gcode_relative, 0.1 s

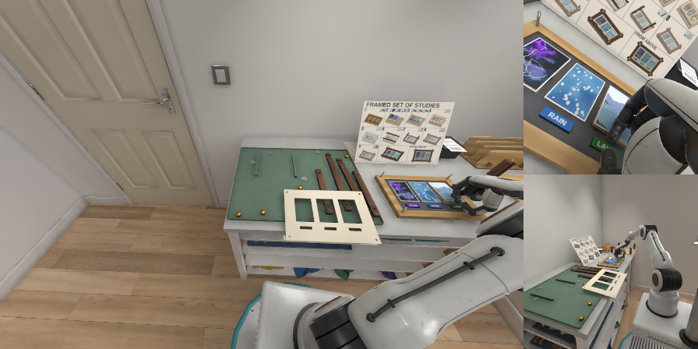R 533 -555 27, -4 2 -100, 100 8 -3, 3, tips 24 48 155, 26 82 157, 9 64 89, -14 61 79, -31 60 72. Base. Camera 21 166 609, 70 10 -71, 15 -99 0

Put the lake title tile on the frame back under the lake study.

G91 G1 X0.0 Y0.0 Z0.0 A0.0 B0.0 C0.0 S4.2
